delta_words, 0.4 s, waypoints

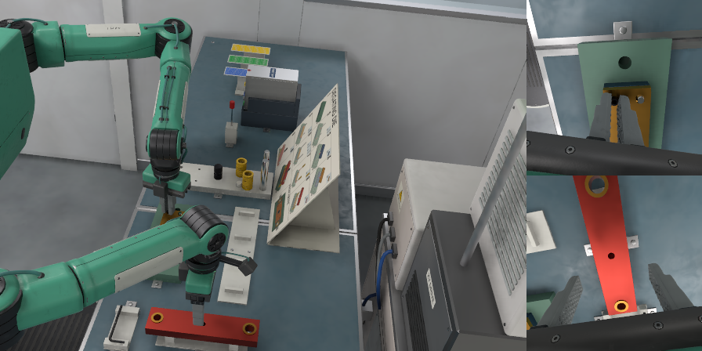R -57 936 718, 0 100 -1, -9 -1 -100, 78. L -174 1003 1064, 0 100 1, 95 0 -32, 8. Base. Camera 1070, 5 63 77, 100 -7 0

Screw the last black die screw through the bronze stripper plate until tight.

R right 0 L down 1 cw 42 tipleft 1 close 8 B500500500
